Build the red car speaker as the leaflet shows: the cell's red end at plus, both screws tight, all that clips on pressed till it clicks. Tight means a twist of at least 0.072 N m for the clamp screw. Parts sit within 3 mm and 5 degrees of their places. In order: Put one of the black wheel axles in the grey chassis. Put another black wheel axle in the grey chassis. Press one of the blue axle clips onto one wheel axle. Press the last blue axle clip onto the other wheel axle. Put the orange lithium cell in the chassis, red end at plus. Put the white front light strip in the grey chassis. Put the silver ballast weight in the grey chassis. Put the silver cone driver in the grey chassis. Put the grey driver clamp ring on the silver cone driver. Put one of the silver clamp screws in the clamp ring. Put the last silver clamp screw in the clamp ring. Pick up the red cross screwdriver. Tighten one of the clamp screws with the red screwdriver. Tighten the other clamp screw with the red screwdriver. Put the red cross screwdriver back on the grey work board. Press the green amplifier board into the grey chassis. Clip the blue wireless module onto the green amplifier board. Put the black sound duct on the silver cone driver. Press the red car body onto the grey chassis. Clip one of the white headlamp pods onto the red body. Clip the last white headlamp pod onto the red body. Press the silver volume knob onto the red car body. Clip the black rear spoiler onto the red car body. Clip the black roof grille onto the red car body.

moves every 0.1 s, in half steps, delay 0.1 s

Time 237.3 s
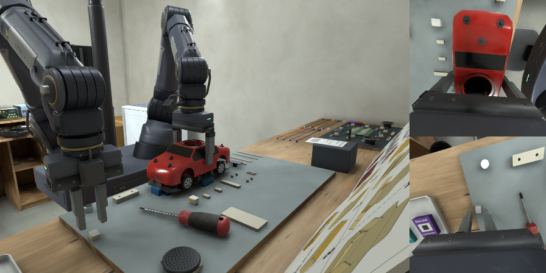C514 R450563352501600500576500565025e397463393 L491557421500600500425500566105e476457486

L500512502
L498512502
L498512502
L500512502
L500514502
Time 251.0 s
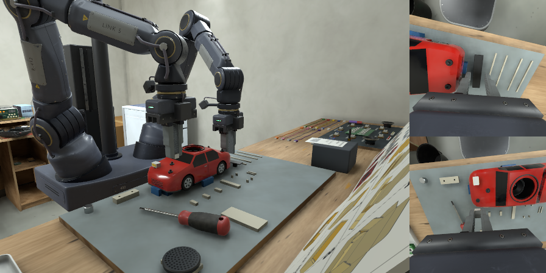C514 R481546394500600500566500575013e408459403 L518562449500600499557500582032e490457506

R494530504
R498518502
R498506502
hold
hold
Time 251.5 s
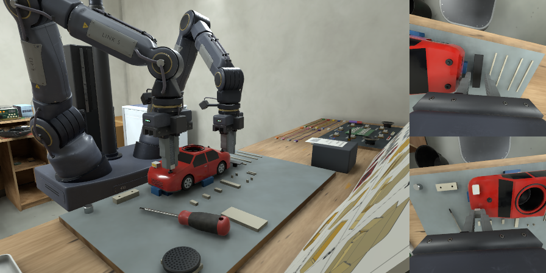C514 R479553396500600500566500575013e408460403 L518562448500600499557500582032e490457506

hold
R498500502
R498504502
R498506502
R498508502
R498508502
R498508502
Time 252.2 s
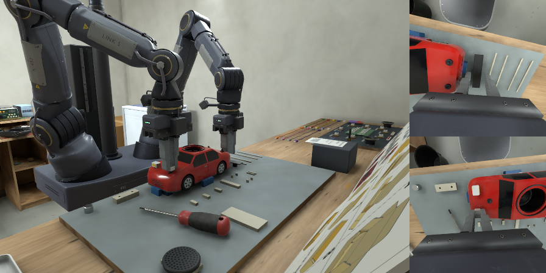C514 R479554397500600500566500575013e409460403 L518562448500600499557500582032e490457506

R498508500500500502500
R498508500
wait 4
R498500502
R498502502500500500514
R496502502500500500507
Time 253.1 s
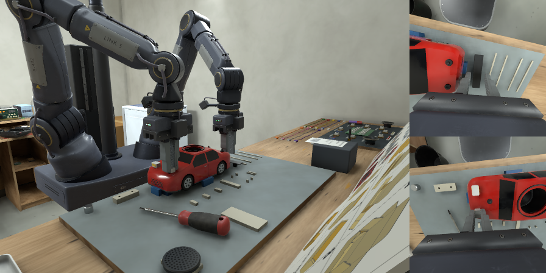C514 R479555397499600500566500575013e410460403 L518562448500600499557500582032e490457506

hold
hold
hold
hold
R500496500
R496476500
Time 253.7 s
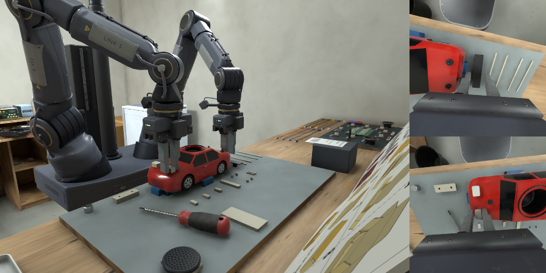C514 R478555397499600500566500575020e410460403 L518562448500600499557500582032e490457506

R490454496
R473452489500508498500
R453464480500518498508
R424482463500532500500
R402496448500544500500
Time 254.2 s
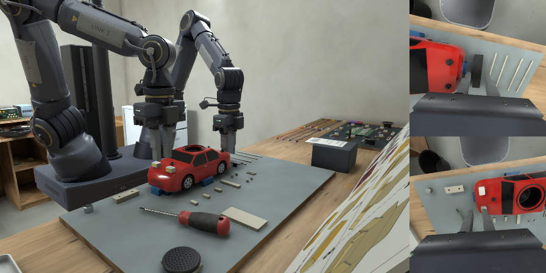C514 R473546394500600500571500571020e401458405 L518562449500600499557500582032e490457506

R391504441500548500500
R395506445500546500500
R404510452500546500500
R414520460500544500500
R443542473498526502500
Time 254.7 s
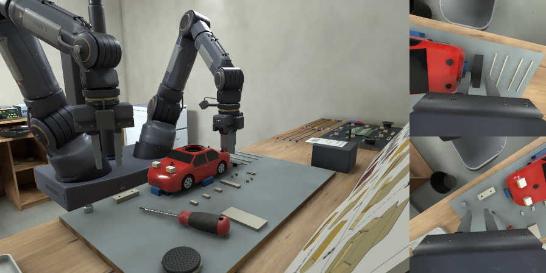C514 R446547380501600500594499535028e381455411 L518562448500600499557500582032e490457506

R467562481498510502500
R488562493
R496548500
R498526502
R500508500
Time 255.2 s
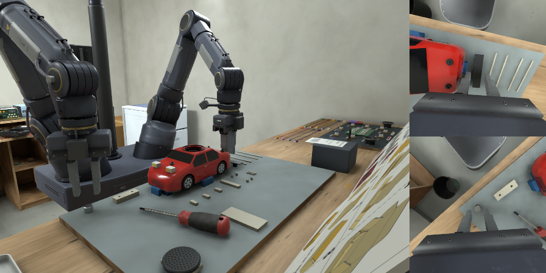C514 R438561376500600500597500524028e383456408 L518562448500600499557500582032e490457506

hold
hold
hold
R498516500
R498532498
R498532498
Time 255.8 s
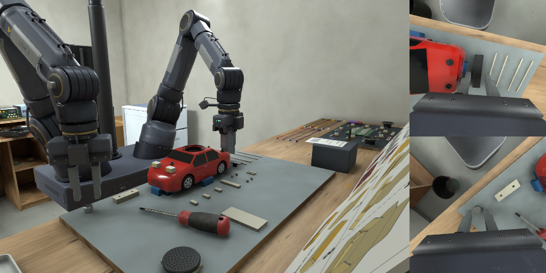C514 R438564376500600500597500524028e385456407 L518562448500600499557500582032e490457506

R500522500
R500512500
hold
hold
R500498502500500500472
